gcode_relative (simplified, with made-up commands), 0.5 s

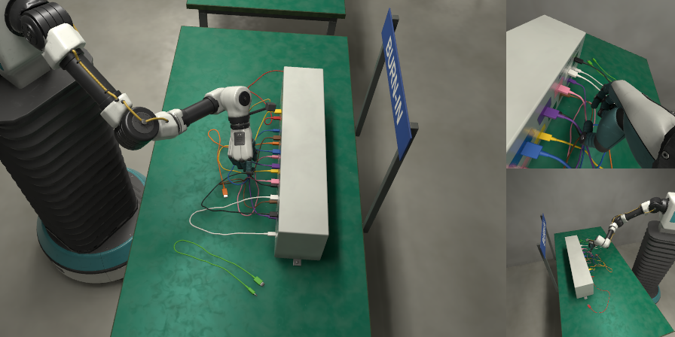R 244 -680 129, 15 -27 -95, -87 -49 1, 14, tips 17 27 107, 17 67 108, 6 44 74, -10 40 66, -22 39 59. Base. Camera -457 -1180 1344, 47 34 -82, 62 -79 3

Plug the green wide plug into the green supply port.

G91 G1 X-0.5 Y0.6 Z0.4 A0.3 B0.1 C-0.2 S13.8
